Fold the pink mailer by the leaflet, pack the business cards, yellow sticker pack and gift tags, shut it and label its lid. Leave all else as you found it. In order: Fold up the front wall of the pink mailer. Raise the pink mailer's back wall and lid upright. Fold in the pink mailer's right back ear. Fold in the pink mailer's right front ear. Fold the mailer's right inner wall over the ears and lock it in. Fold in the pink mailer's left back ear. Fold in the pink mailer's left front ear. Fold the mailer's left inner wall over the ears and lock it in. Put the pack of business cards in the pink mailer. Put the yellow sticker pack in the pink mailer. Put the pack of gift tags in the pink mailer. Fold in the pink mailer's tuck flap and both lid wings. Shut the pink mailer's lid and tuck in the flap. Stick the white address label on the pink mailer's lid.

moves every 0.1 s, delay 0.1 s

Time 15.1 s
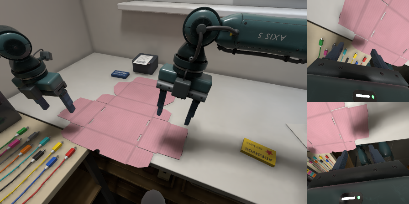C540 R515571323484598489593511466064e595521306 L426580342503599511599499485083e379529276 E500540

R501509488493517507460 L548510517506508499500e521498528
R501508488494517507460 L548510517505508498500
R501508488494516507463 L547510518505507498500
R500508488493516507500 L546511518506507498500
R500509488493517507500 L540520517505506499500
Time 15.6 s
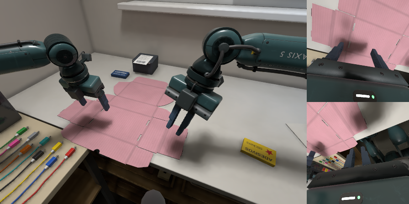C540 R515575316466593485575517436015e604526301 L454585352507598520595499469083e390528291 E500540

R501509489493517507500 L531528516503505499500
R501509489493516507500e518508486 L518530512502503500500
R501508488493516507500e517506485 L507525508
R500508487494516507500 L501514503
R500508488494517507500 L500505501
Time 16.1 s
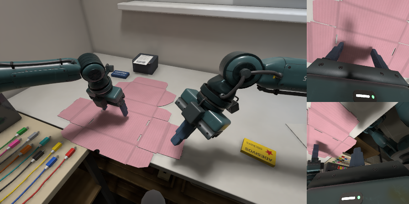C540 R516580310451586486550515415000e614531295 L465599358509597524593500464083e400534301 E500540

R501508489493516507500
R501508488493516507500
R501508488493517507500
R500509488494517507500
R500509489494516507500
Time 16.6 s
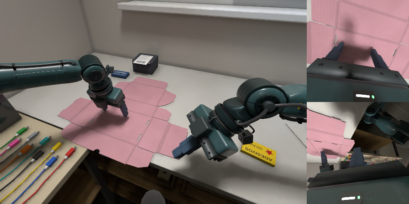C540 R516585304437578494519508402000e622536286 L465599359509597524593500464083e400535301 E500540

R499510490493515507500
R496517489494513506500
R493524488496510504500
R490526490498506502500
R490523493
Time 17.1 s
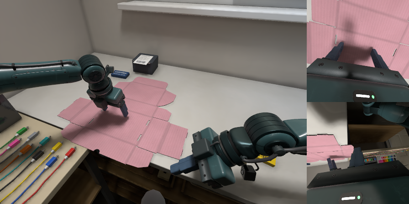C540 R514594298430571503496500400000e626542280 L465599359509597524593500464083e400535301 E500540

R494514496
R498505499
hold
hold
L500502500
L500509500
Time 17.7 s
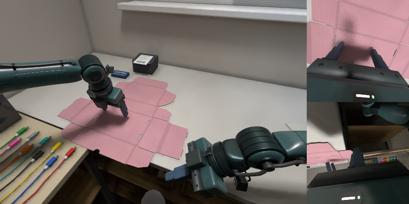C540 R512599297429571504495500400000e624546283 L465599359509597524593500464083e400534301 E500540

L500517501500501500500
L501519501
L501517500
L500518499
L500517499
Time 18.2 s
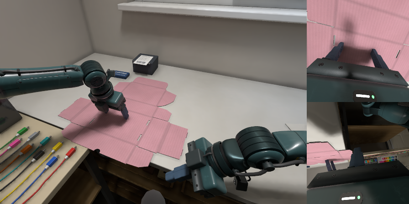C540 R512599297429571504495500400000e624546284 L465603360510596525593500463083e401537302 E500540

L500515499
hold
L504514498
L509513497499500500500
L521513492499499500500
L531513488499497500500
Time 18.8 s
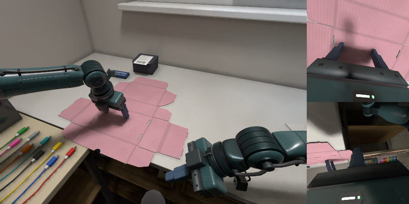C540 R512599297430571504495500400000e624546283 L466602359510596525593500463083e401537302 E500540

L536513485498496500500
L536513484498496500500
L535514482498493500500
L533514480499490500500
L532513477498487500500
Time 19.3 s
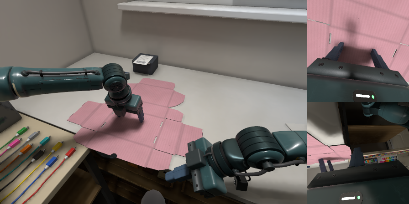C540 R512599297430571504495500400000e624546283 L481602354507596526596500471082e411537307 E500540

L529514476498485500500
L525514478498486500500
L518513483498490500500
L511513488497494500500
hold
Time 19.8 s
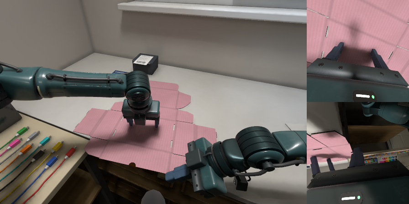C540 R512599297430571504495500400000e624546283 L494602346502596528600500493083e421538312 E500540

L501513496
L498512498
hold
hold
hold
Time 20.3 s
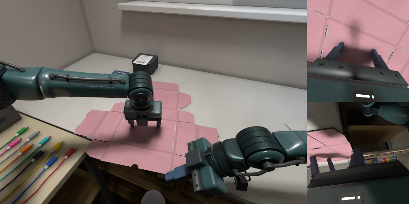C540 R512599297429571504495500400000e624546283 L495602345501596527600500495083e422538312 E500540

R492504503499504500500e492501510
R484508504499508500500
R479509504500509500500
R481509504500509500500
R488511506500506500500
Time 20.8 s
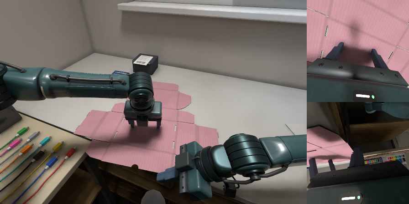C540 R505602298430571511485500401000e619549289 L495603345501596527600500495083e422538312 E500540

R496514506500503500500
R501510506
R502504506
R507501504500497500500 L499512496498497500500
R511501501500495500500 L501512494498495500500
